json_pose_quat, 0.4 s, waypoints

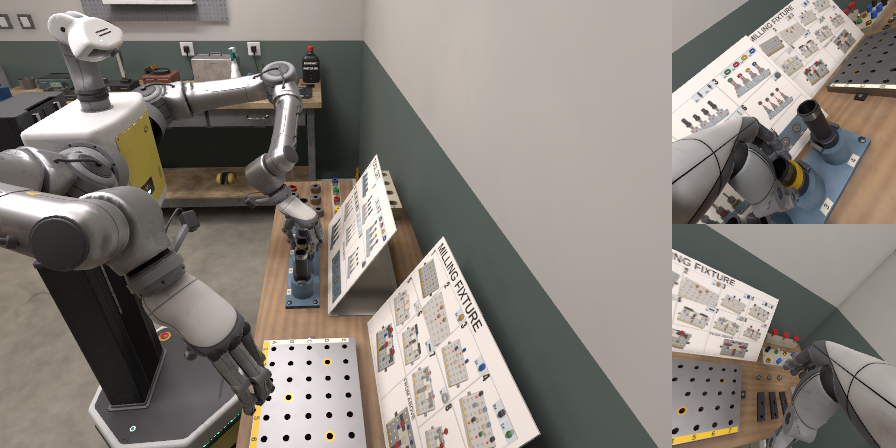R 413 -618 294, 0 0 -100, 81 -59 0, 104, tips 9 -10 133, 25 112 135, 7 113 135, -11 113 131. L 517 -90 95, 0 0 -100, -91 42 0, 35, tips 14 -24 134, 25 -76 135, 7 -76 135, -11 -71 131. Base. Camera 524 -953 735, 8 83 -55, 100 -10 0
{"right": {"position": [0.413, -0.618, 0.294], "rotation": [0.001, -0.892, -0.453, 0.000], "gripper": 0.104, "thumb": [0.009, -0.010, 0.133], "index": [0.025, 0.112, 0.135], "middle": [0.007, 0.113, 0.135], "ring": [-0.011, 0.113, 0.131]}, "left": {"position": [0.517, -0.090, 0.095], "rotation": [0.001, -0.539, 0.842, -0.002], "gripper": 0.035, "thumb": [0.014, -0.024, 0.134], "index": [0.025, -0.076, 0.135], "middle": [0.007, -0.076, 0.135], "ring": [-0.011, -0.071, 0.131]}, "base": [0.000, 0.000, 0.000]}

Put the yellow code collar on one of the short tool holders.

{"left": {"position": [0.517, -0.090, 0.096], "rotation": [0.001, -0.542, 0.840, -0.002], "gripper": 0.037, "thumb": [0.014, -0.023, 0.134], "index": [0.025, -0.077, 0.135], "middle": [0.007, -0.077, 0.135], "ring": [-0.011, -0.072, 0.131]}}
